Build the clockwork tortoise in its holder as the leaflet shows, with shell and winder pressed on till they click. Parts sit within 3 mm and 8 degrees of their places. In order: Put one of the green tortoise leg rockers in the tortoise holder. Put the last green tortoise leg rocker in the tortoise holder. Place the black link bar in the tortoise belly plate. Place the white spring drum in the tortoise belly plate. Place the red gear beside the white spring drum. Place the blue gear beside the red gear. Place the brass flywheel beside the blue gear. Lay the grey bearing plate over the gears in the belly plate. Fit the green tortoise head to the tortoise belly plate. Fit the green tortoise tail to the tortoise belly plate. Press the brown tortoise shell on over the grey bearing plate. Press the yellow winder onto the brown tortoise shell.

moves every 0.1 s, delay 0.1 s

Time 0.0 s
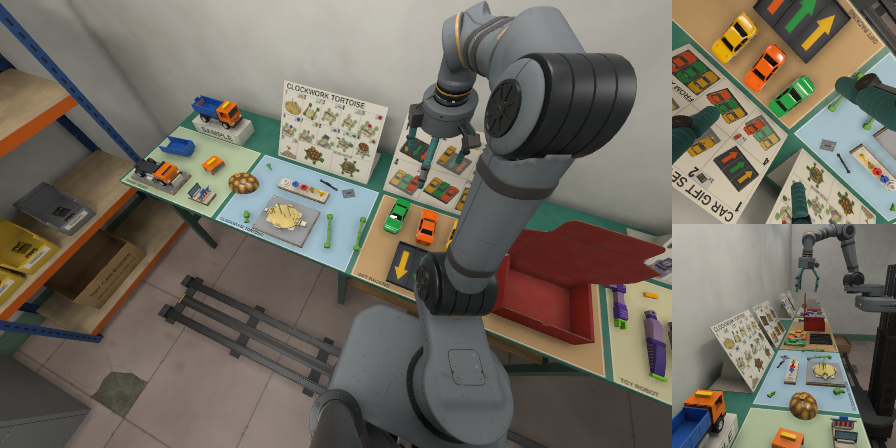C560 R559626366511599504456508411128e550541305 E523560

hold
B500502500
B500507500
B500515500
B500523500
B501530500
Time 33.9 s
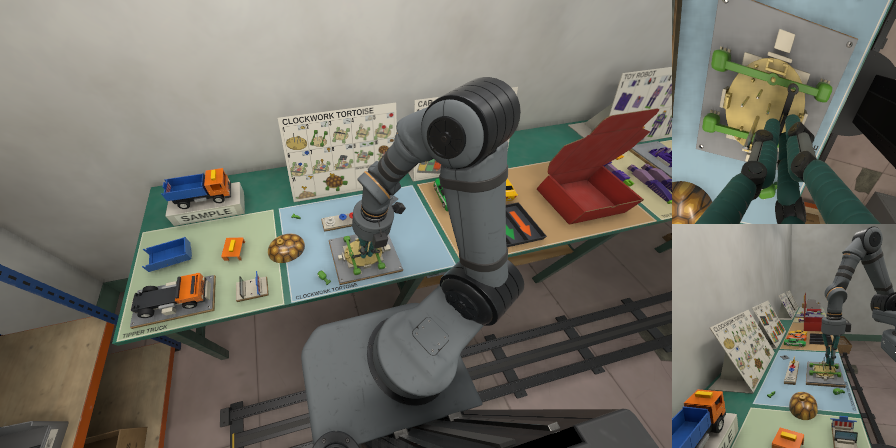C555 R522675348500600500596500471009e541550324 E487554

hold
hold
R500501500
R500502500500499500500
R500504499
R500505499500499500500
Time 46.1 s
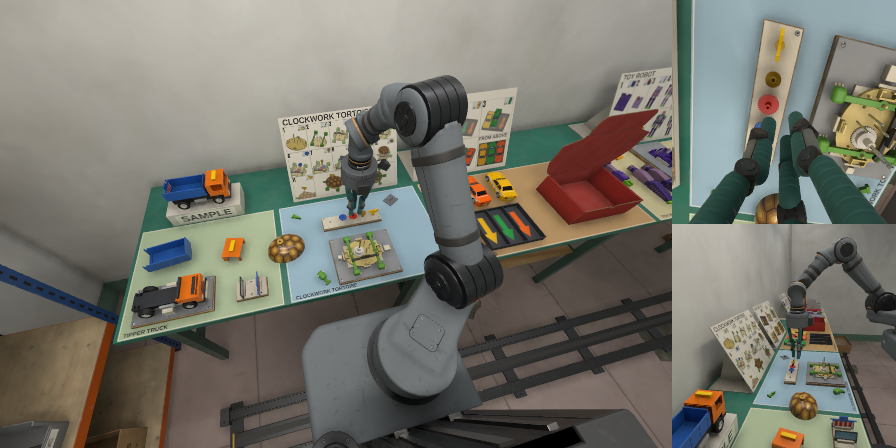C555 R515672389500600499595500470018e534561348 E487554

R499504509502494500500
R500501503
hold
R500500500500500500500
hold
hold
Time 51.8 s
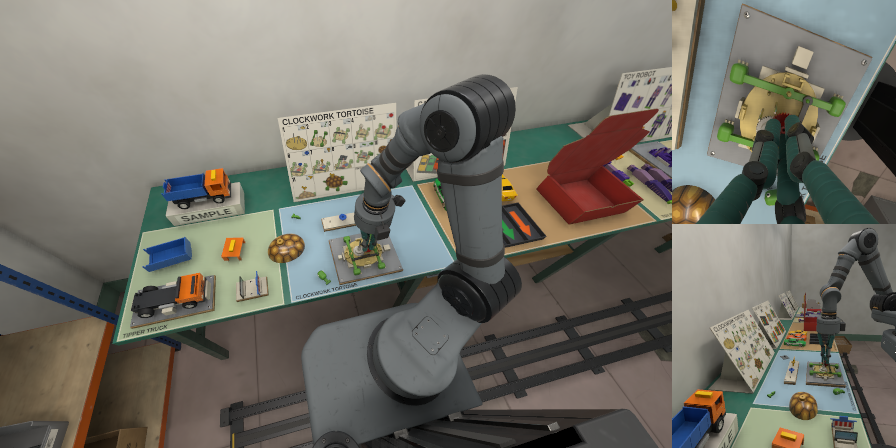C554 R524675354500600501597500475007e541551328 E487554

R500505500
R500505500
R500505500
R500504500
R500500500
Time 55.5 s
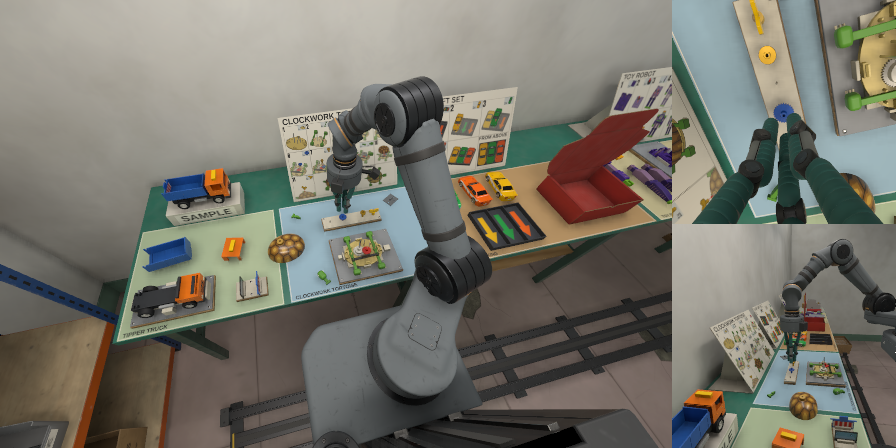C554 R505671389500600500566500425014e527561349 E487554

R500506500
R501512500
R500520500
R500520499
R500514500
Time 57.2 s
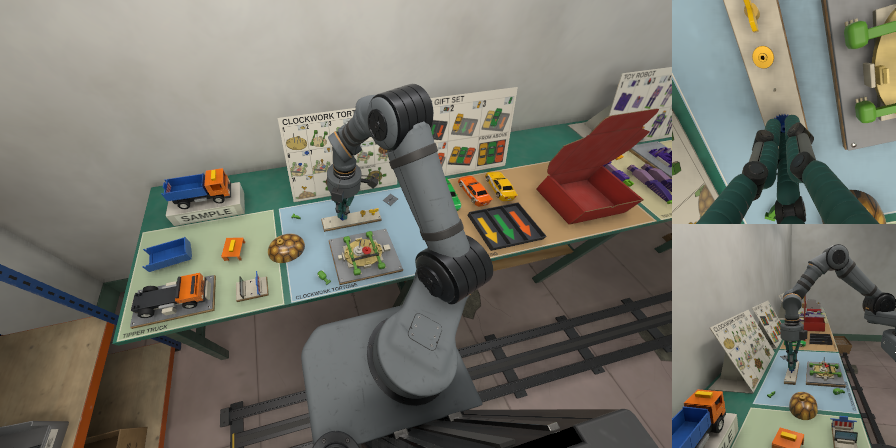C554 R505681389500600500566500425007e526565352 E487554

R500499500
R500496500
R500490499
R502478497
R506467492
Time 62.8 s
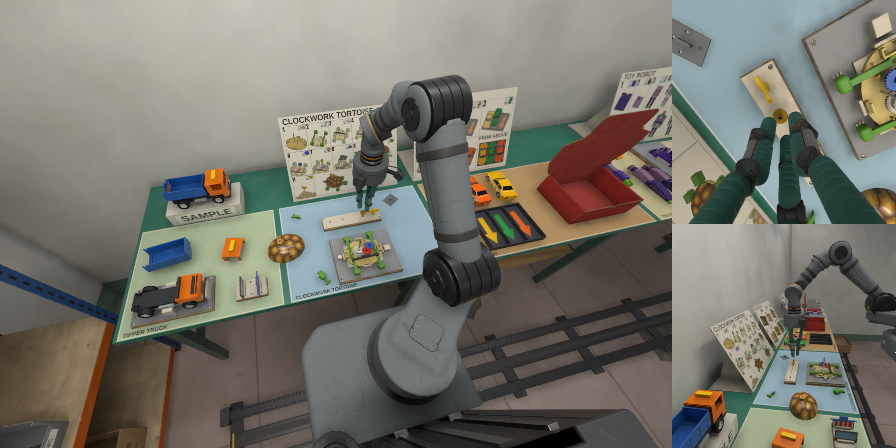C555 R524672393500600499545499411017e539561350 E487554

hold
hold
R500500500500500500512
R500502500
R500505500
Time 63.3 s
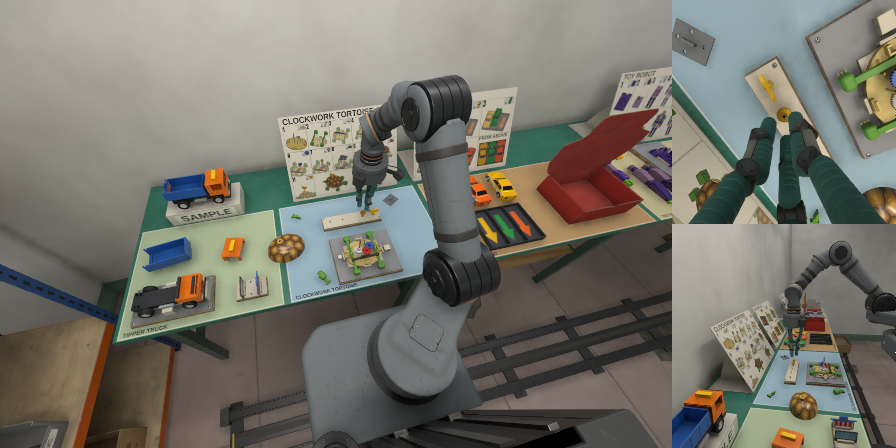C554 R524672394499600500544500410021e539561350 E487554

R499510500
R499514500
R500516500
R501515500
R501511500
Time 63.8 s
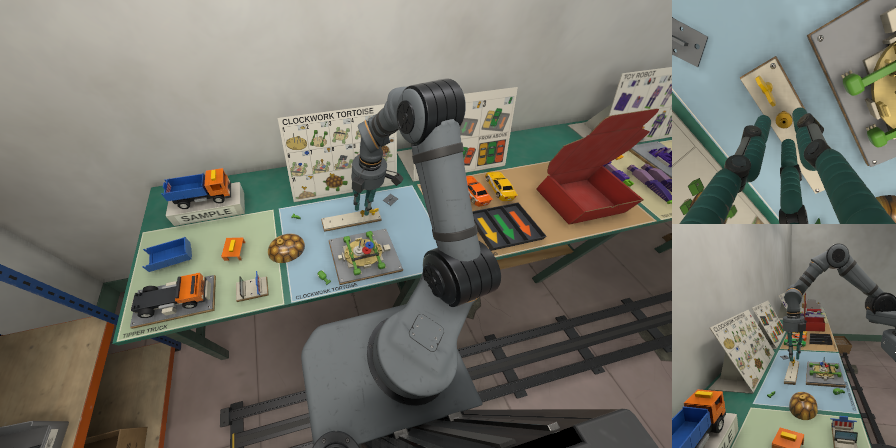C554 R523677394500600500544500410029e538563353 E487554

R500506500
hold
R500501499
hold
R500500500
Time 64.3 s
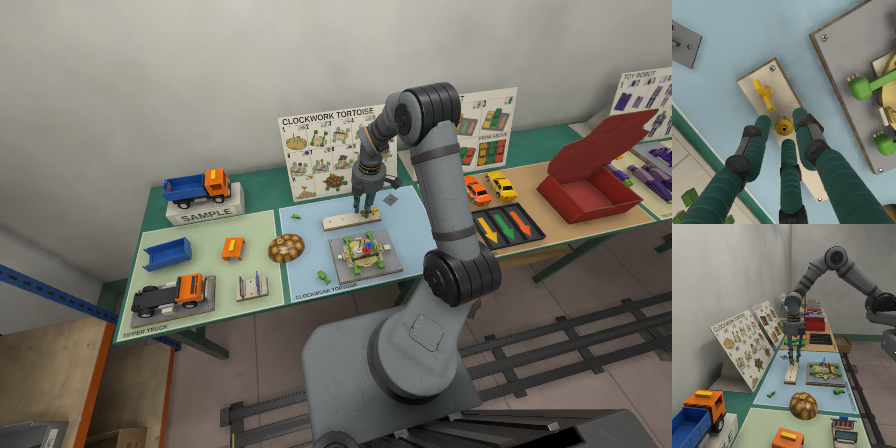C554 R523681394499600500544500410029e538565354 E487554

R500500500500499499482
hold
R500500500500500500500
hold
hold
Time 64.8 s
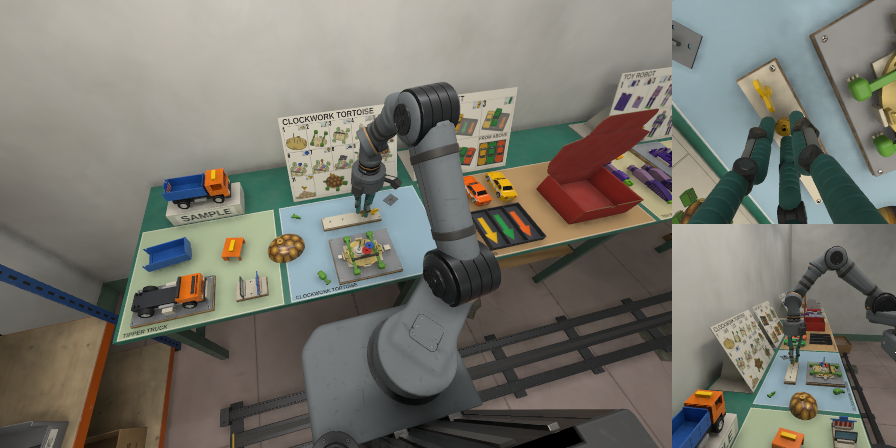C554 R523681393500600500545500411019e537565354 E487554

hold
hold
hold
R500499500
R500496500
R500491500
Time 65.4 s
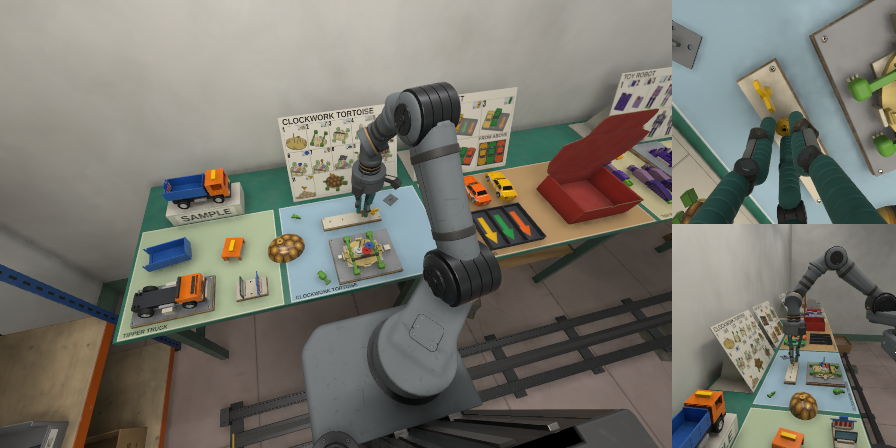C554 R524680393500600500545500411018e537565354 E487554

R500480497500502500500
R499470491500505500500
R499469477500513500500e507480473
R499475464499520500500
R499485453499526500500
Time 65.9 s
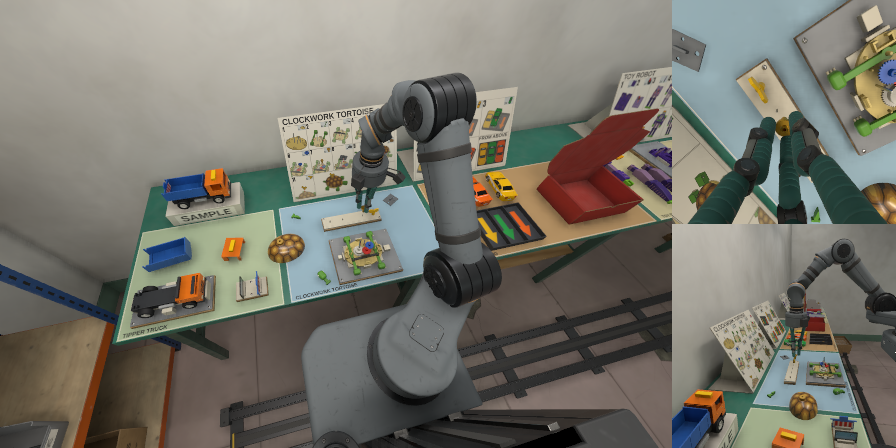C555 R523668387500600501532501405018e541555342 E487554

R498494448499530500500
R498499451499529500500
R498501458498524500500
R499504472498516500500
R499507486499508500500
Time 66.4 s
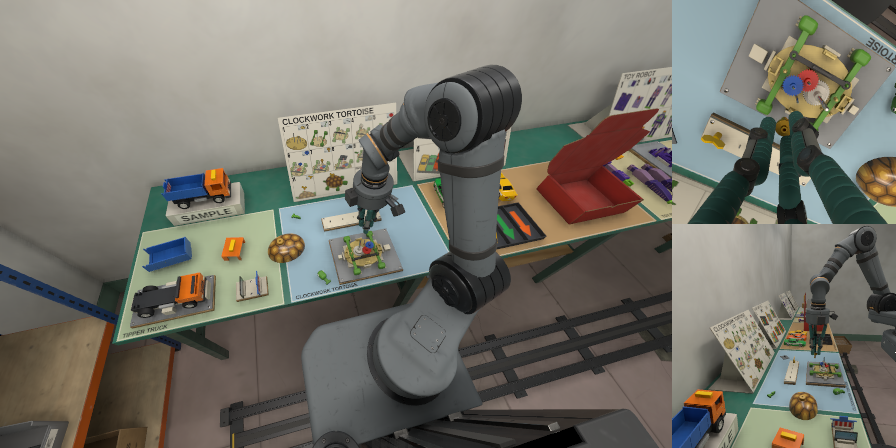C554 R522665365500600501488501401018e542548329 E487554

R500506495499503500500
R500504498
R500502500
hold
hold
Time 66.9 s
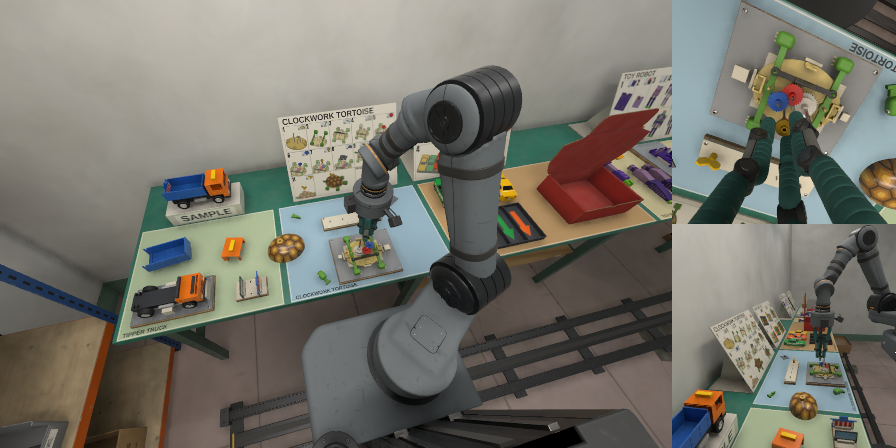C554 R522668361500600500480500402018e542548328 E487554

hold
R500501500
R500503500
R499504500
R499505500
R500505500
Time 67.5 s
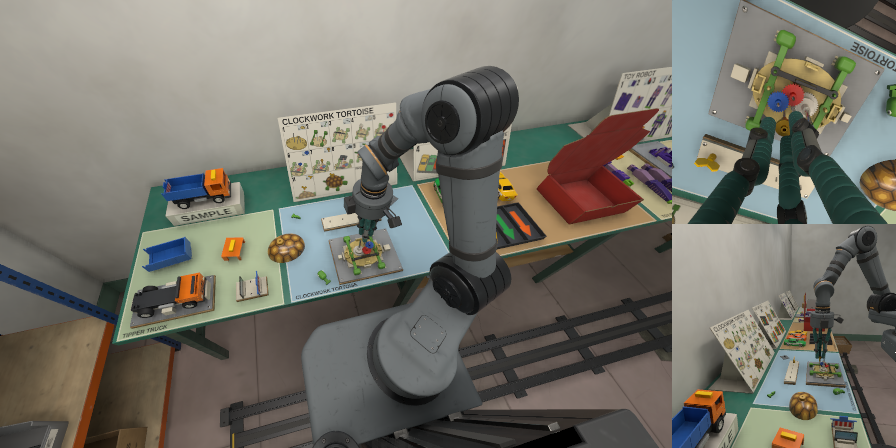C554 R522669361500600500480500402018e541549329 E487554

R500505500
R500505500
R500505500
R500505500
R500505500
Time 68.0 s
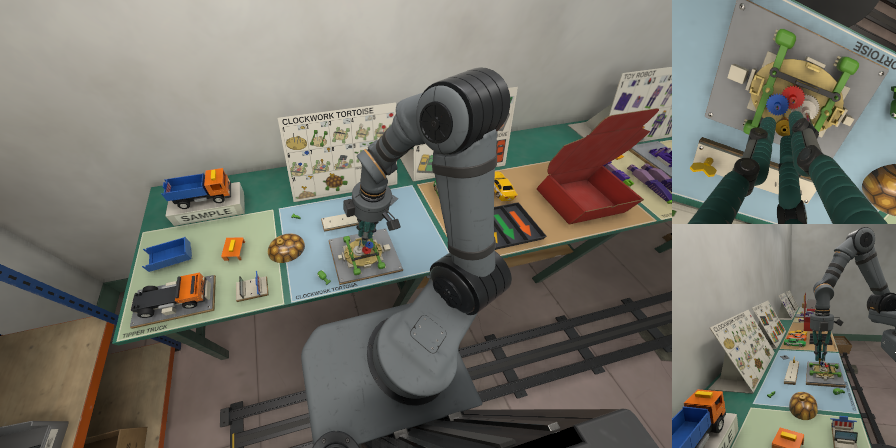C554 R522672361500600500481500402018e540550331 E487554

R500506500
R500506500
R500505500
R500505500
R500505500
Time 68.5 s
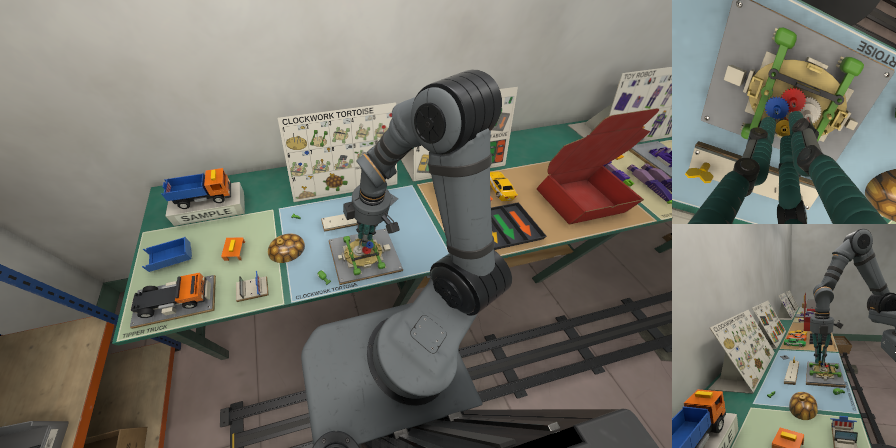C554 R522675361500600500480500402018e539551333 E487554

R500505500
R500505500
hold
hold
hold
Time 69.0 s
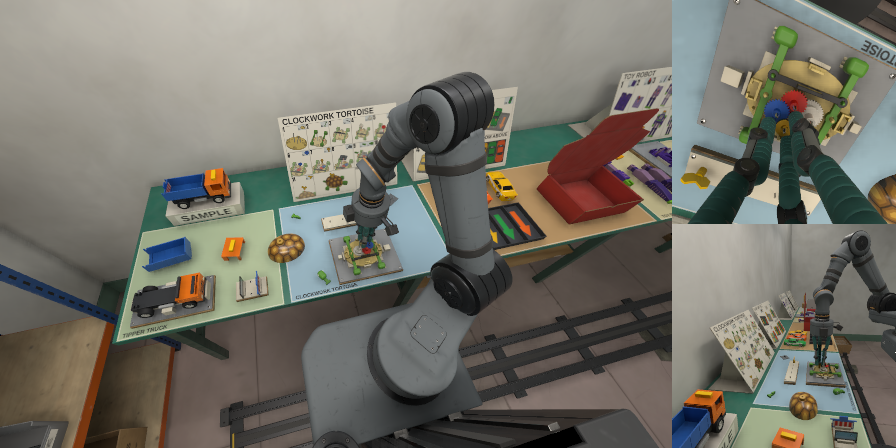C554 R522677361500600500481500402018e538553334 E487554

R500500500500500500510
R500500500500500500504
hold
hold
R500499500
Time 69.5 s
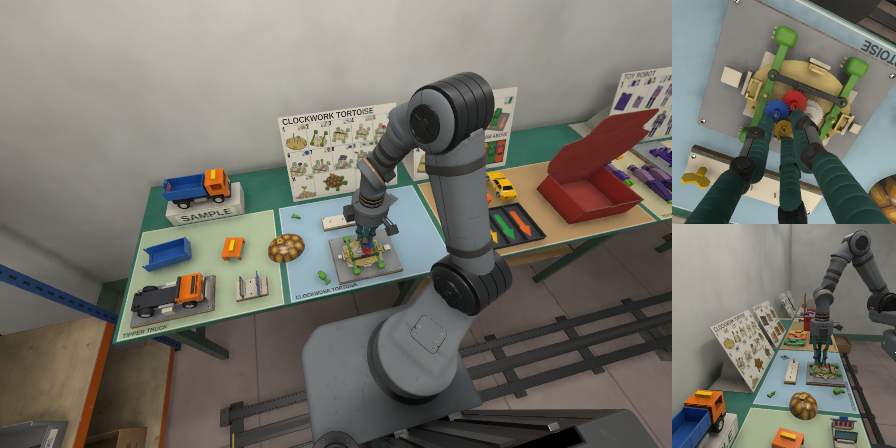C554 R522677361500600500481500402022e538553334 E487554

R500496500
R501491502500499500500
R503487505500498501500
R508488515500493500500
R515493529500486500500
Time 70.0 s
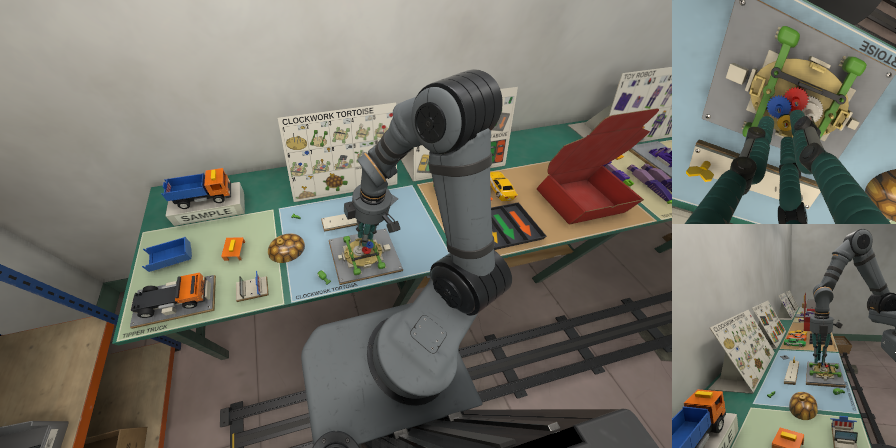C554 R523673362500600500483500401022e541551333 E487554

R521498541500479500500
R526500550500475500500
R528501554500473500500
R529501555501472500500
R529501556501471499500
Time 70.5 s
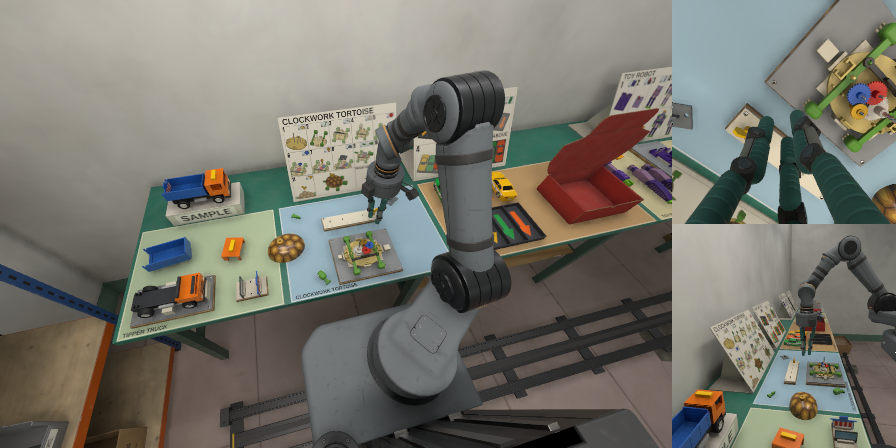C554 R535672386499600499525499403022e548558347 E487554

R529502556501471499500
R527508553502473500500
R525516547502477500500
R519518535502483499500
R510514521502489499500
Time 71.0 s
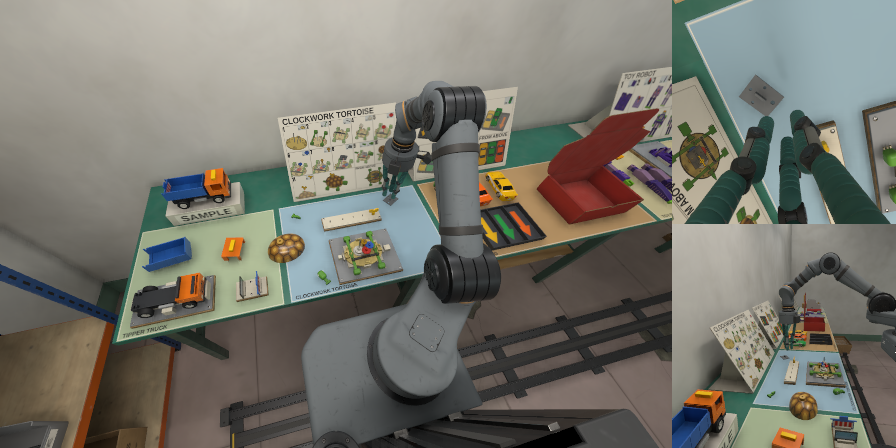C554 R549675411499600499564500423022e552571362 E487554

R503507510
R501502503
R500501501501499500500
hold
hold
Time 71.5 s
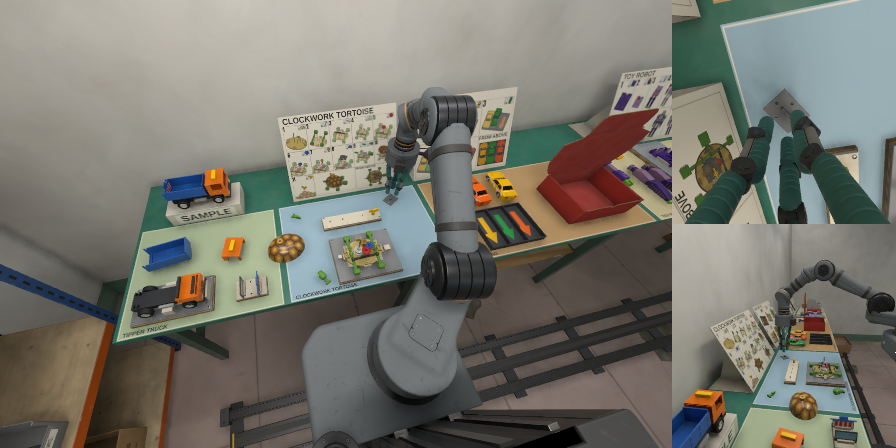C554 R552679417499600500572500430022e553576366 E487554

hold
R500503499
R501508500
R501516500
R501521500
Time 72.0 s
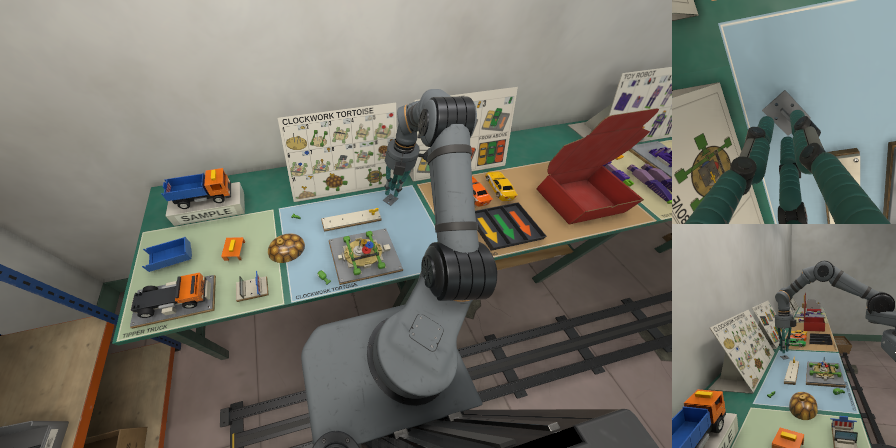C554 R552681417500600500572501430022e553577366 E487554

R500519500
R500512500
hold
R500501500
hold
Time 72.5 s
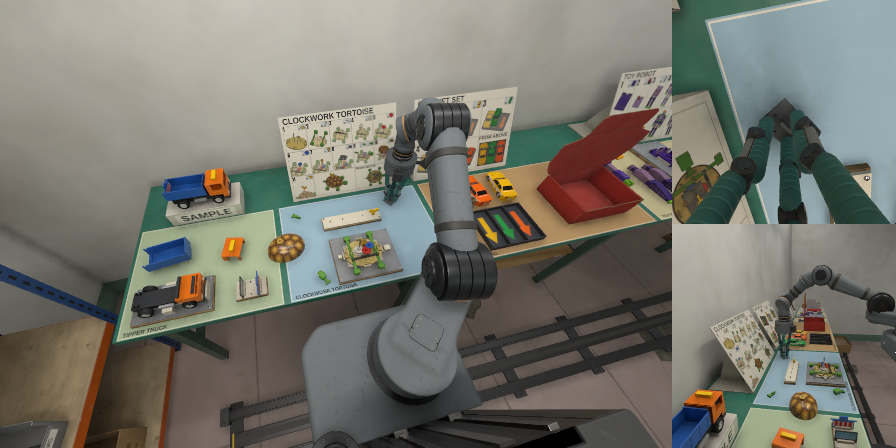C554 R552688417499600500572501430022e553581368 E487554

hold
R500500500500500499478
hold
hold
hold
hold
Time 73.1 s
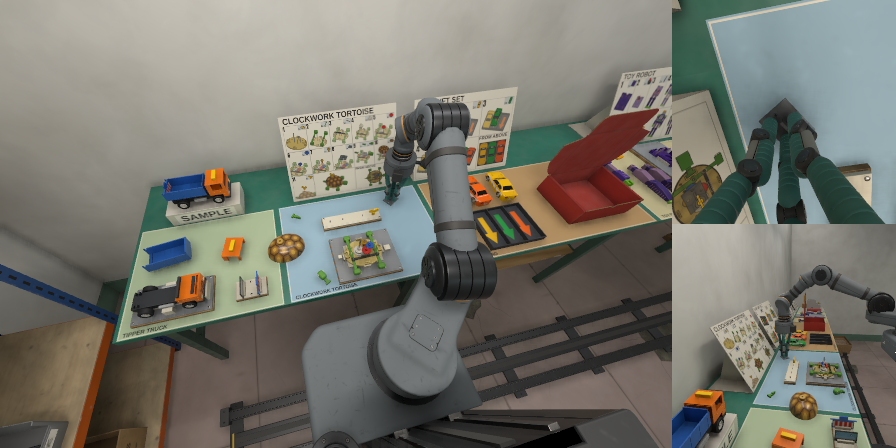C554 R552688417500600500572500430010e553581368 E487554

hold
hold
hold
R500498500
R499494500
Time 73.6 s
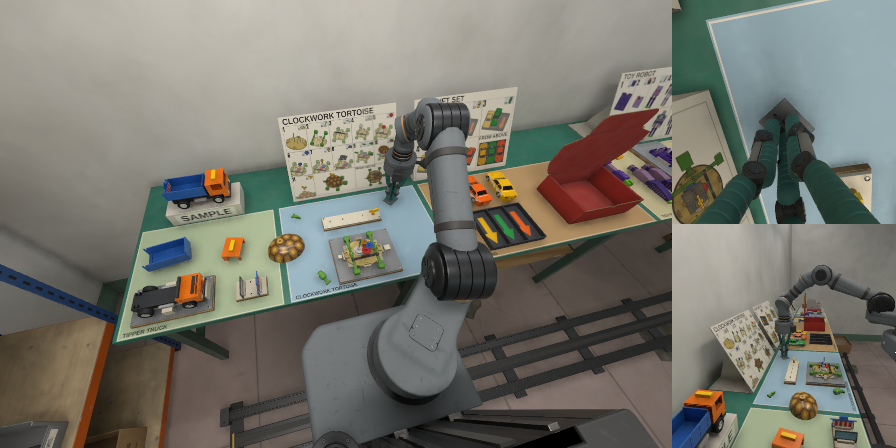C554 R552688417500600500572500430008e553581368 E487554

R497485494500502500500
R493473485500504500500e500479483
R487462473500507500500
R480456460499510501500
R475457452499513501500
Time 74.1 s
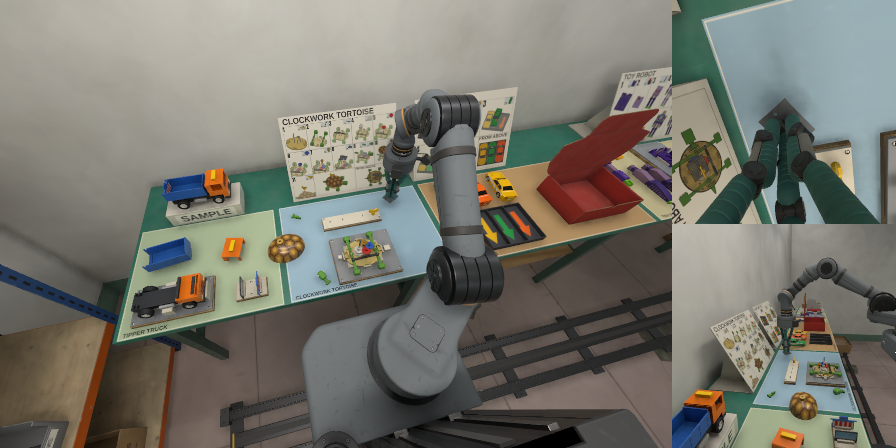C554 R549678411501600501567501426008e552572361 E487554

R473461448498514500500
R473470446498514500500
R473482446498514500500
R473493446498514500500
R473498447498514501500
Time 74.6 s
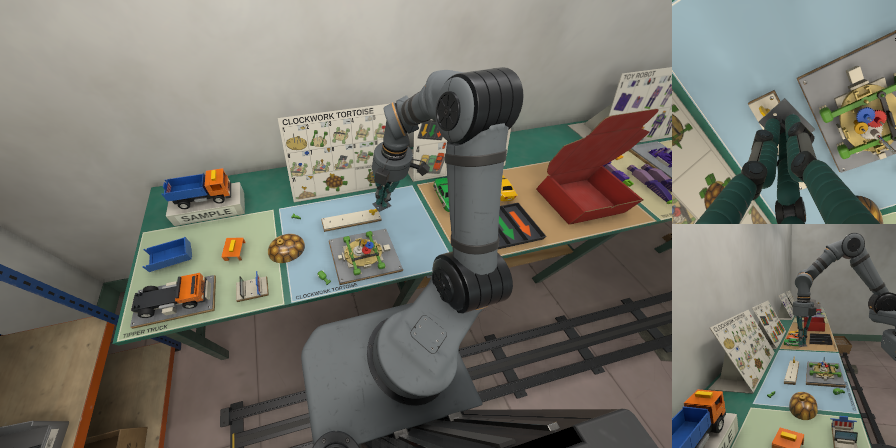C554 R535660384500600502547502412008e548551337 E487554

R474500450498513501500
R478501455498512500500
R483503466498509500500
R489506481498505501500
R495507492
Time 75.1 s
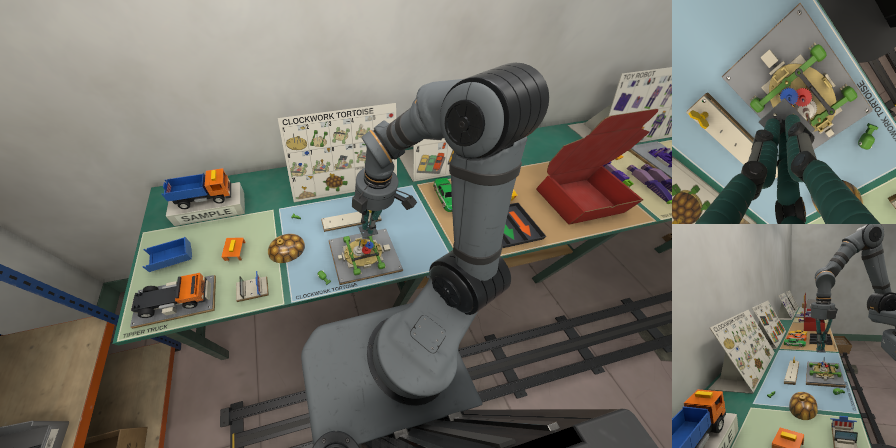C554 R523660359501600501526501403008e545545323 E487554

R499505497
R499503499500500500500
hold
hold
hold
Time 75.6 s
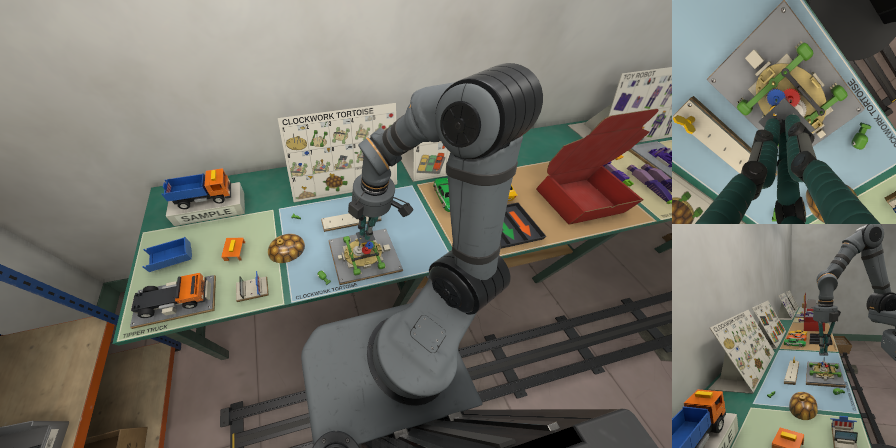C554 R522662358500600500525500403008e544546323 E487554

hold
R501502500
R501504500
R501505500
R500505500
R500506500
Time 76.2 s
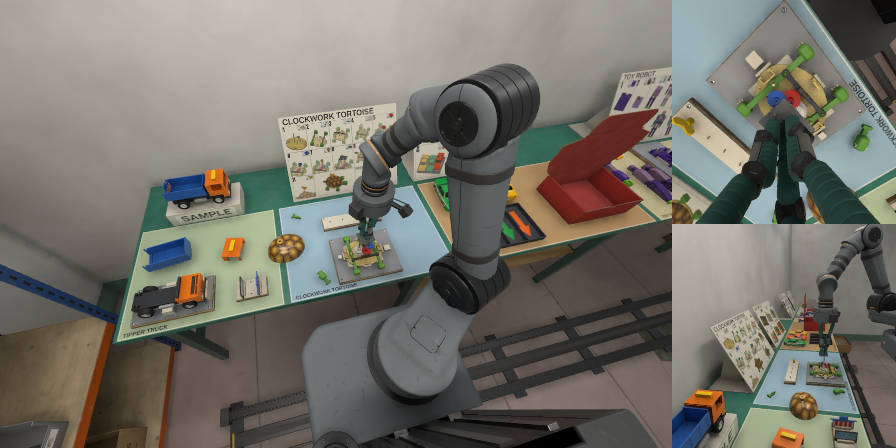C554 R522663358500600500525500403008e543546324 E487554

R500506500
R500505500
R500505500
R500505500
R500505500
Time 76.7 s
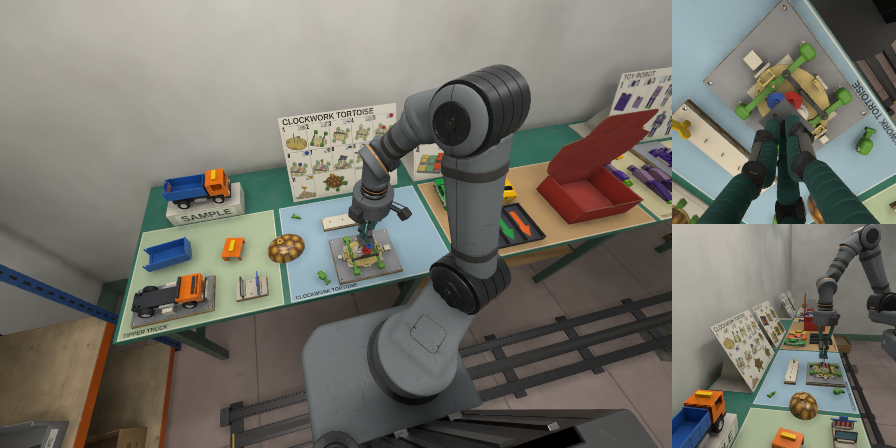C554 R522666358500600500525500403008e542547326 E487554

R500505500
R500505500
R500505500
R500505500
R500505500
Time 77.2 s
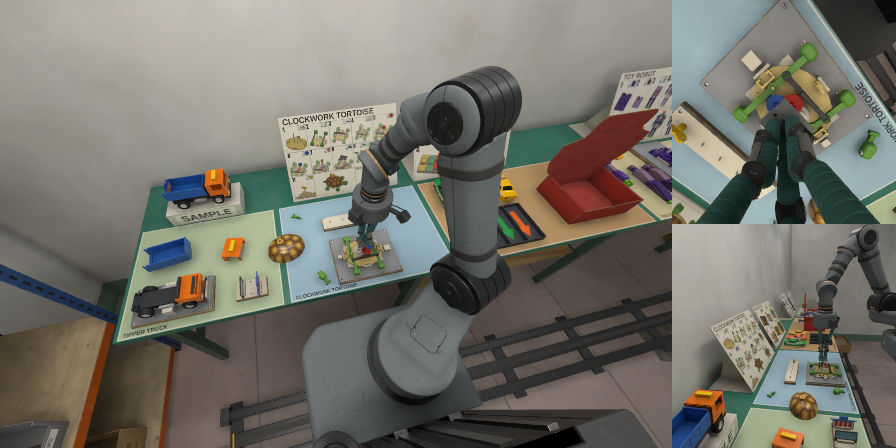C554 R522669358500600500525500403008e541548328 E487554

R500505500
R500505500
R500505500
R500506500
R500506500
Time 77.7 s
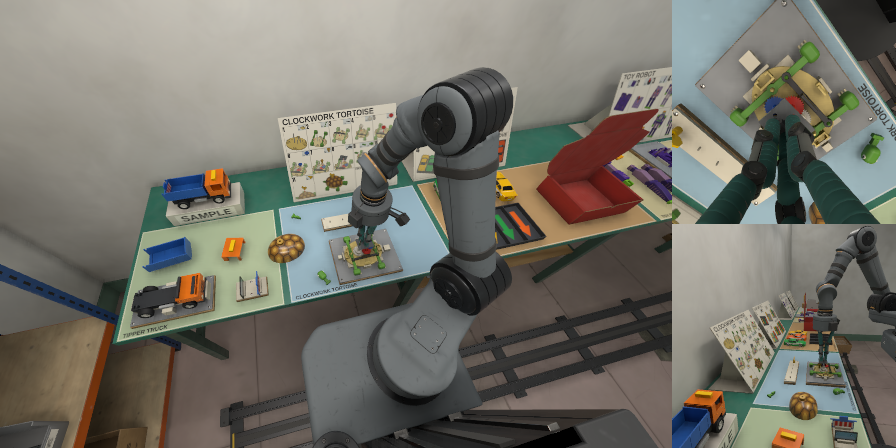C554 R522672358500600500525500403008e540550330 E487554

R500505500
R500504500
hold
R500501500
hold
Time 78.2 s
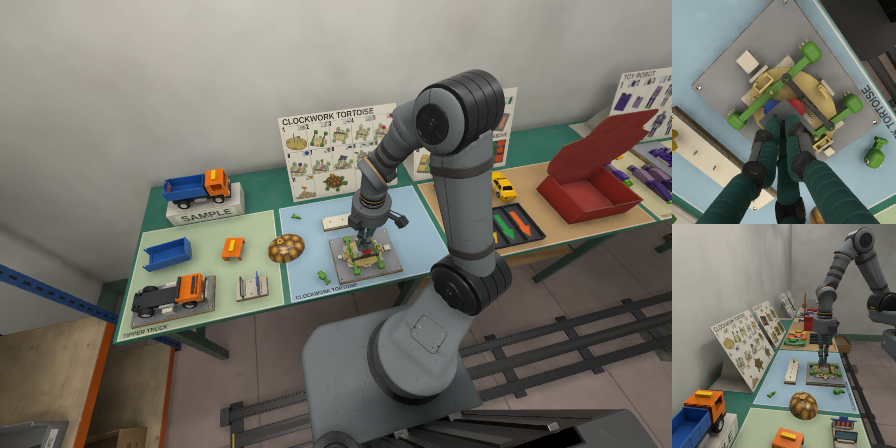C554 R522674358500600500525500403008e539551331 E487554

hold
R500500500500500500511
hold
hold
hold
R501499500
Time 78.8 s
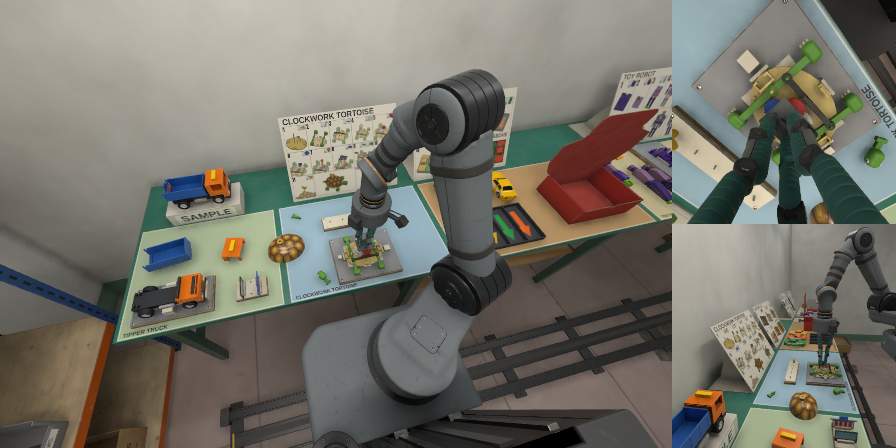C554 R522674358500600500525500403019e539551331 E487554

R501496500
R500488500
R499478499500501500500
R494473497500503500500
R487476492500507500500
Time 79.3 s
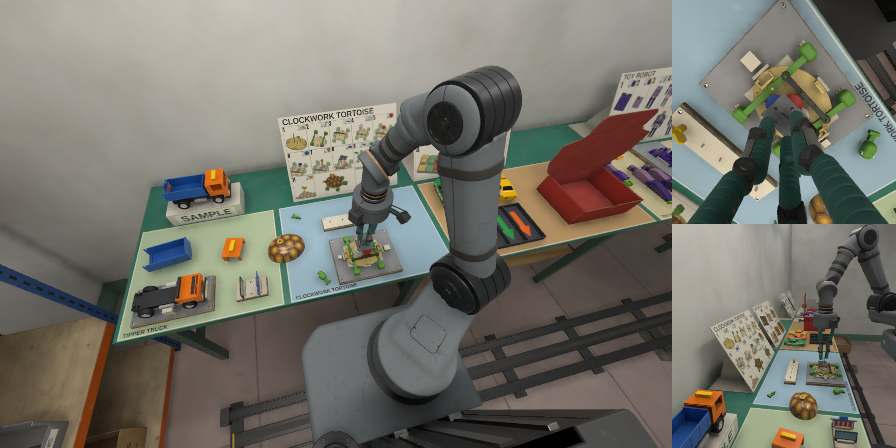C554 R521666357500600500523500403020e542547326 E487554

R476485485500512500500
R464496478500518500500
R456509473500523500500e474506497
R452522471499525500500e463511503
R455531471499524500500
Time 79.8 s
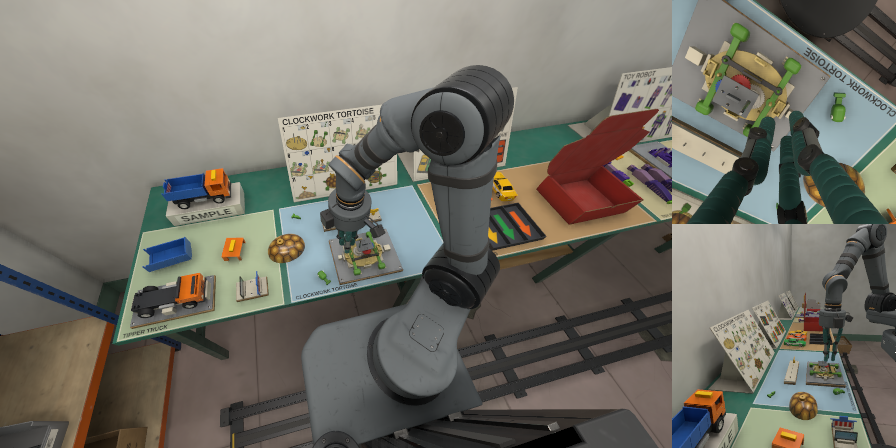C554 R505665347500600501493501400020e536545321 E487554

R459535475500521501500
R469531481500516501500
R483520488500510501500
R492509495
R497503499499501502500
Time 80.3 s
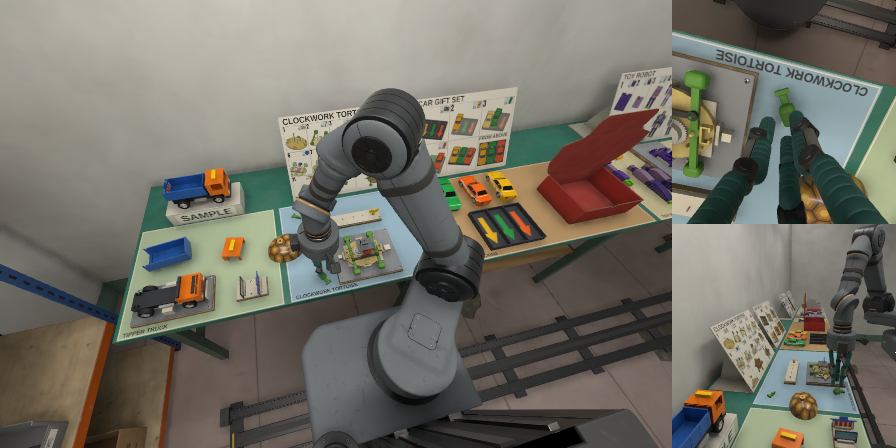C554 R488679337501600501464501407020e514554323 E487554

hold
hold
hold
R500500500500498500521
R500500500500497500500
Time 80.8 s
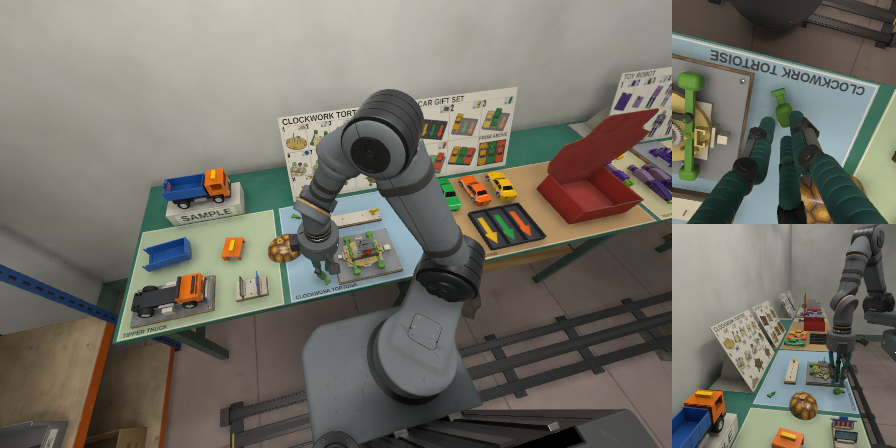C554 R488679337500600500465500406020e514554324 E487554

R499502499500495500500
R499504499500494500500
R499507499500495500500
R499510500500497500500
R499514500
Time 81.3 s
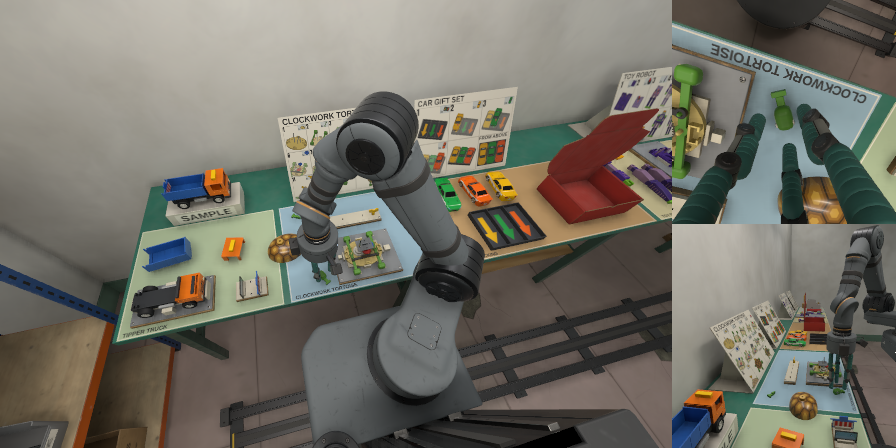C554 R488682337500600500473500404041e512556325 E487554

R500516500
R500513500
R500508500
R500504500
hold
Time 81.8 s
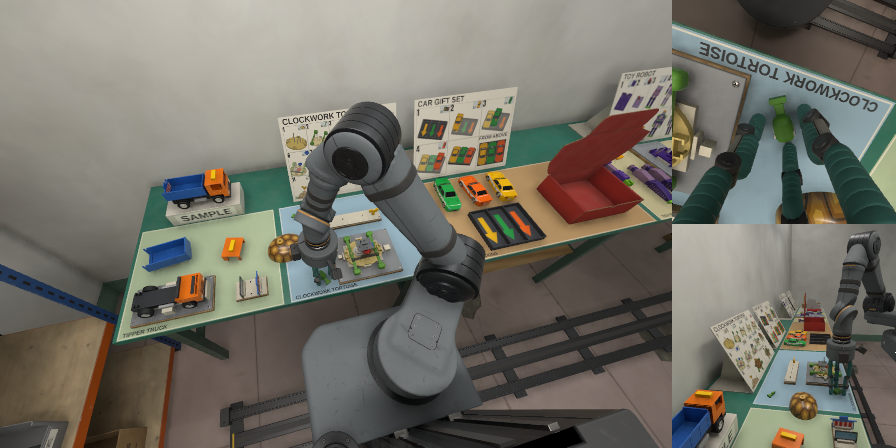C554 R488688336500600500473500404041e508560326 E487554

hold
hold
R500500500500500500479
hold
hold
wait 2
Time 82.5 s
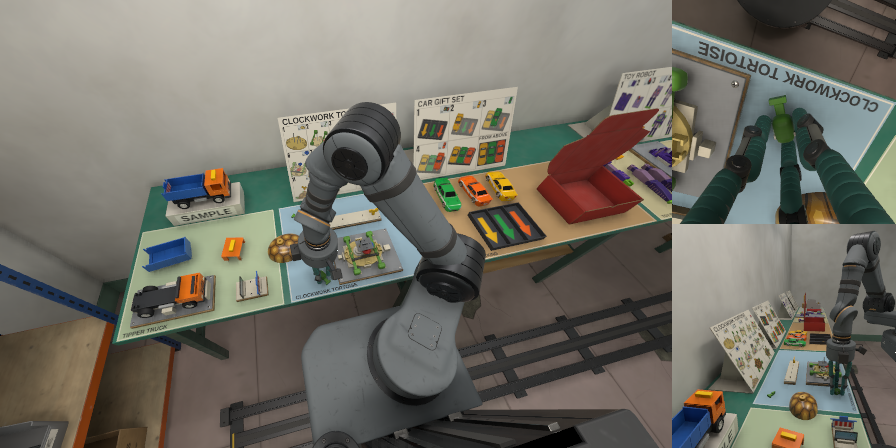C554 R488688337500600500473500404027e508560326 E487554

hold
hold
R500500500500500500490
R501498501500501500500
R503495502500503500500
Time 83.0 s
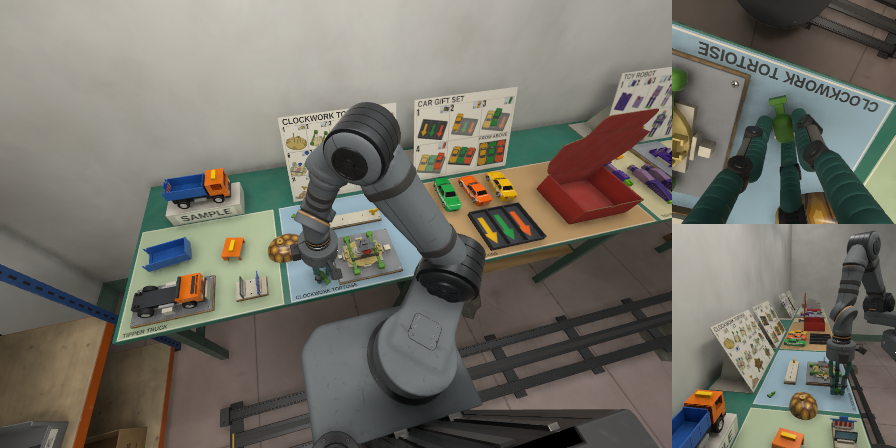C554 R488688337500600500472500404026e508559326 E487554

R510486504500510500500
R518474507500520500500
R526465511500529500500
R531460513500534500500
R534460515500538499500
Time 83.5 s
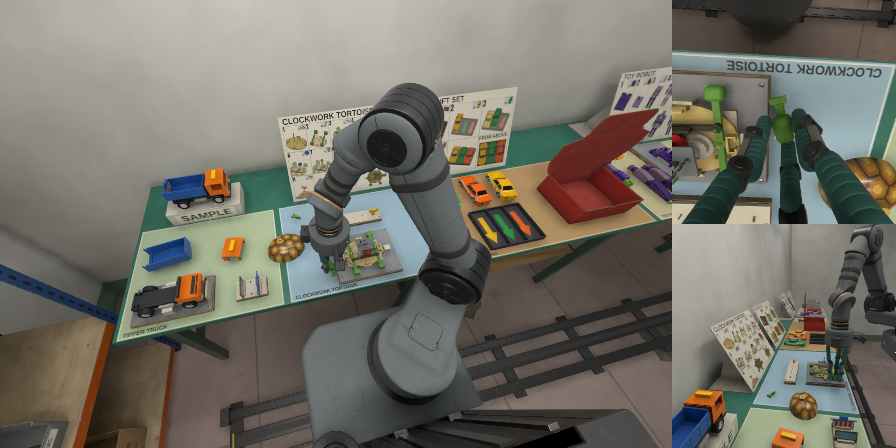C554 R496675340499600500442500418026e520552325 E487554

R535465515500539499500
R535475515500539499500
R535486515499539499500
R534495515499539499500
R534499515500538499500
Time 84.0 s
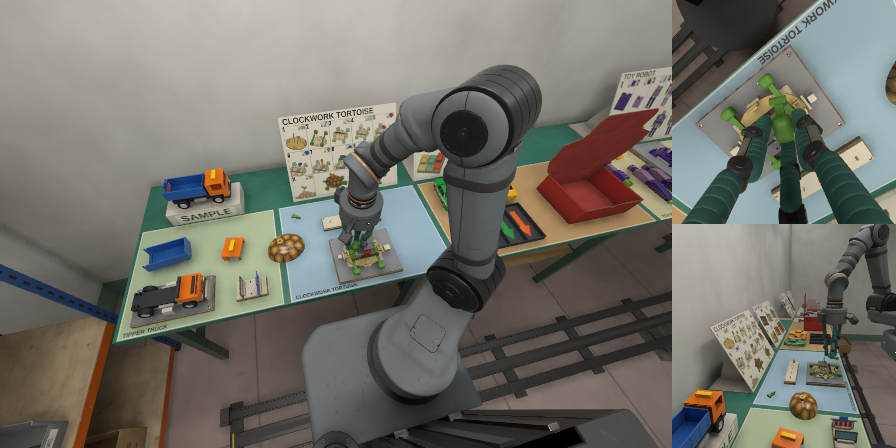C554 R515661348499600500403499477026e541544319 E487554

R535502515501538499500
R535505515501538499500
R534513515500538499500e513507510
R532522516500537500500
R528527513501531500500
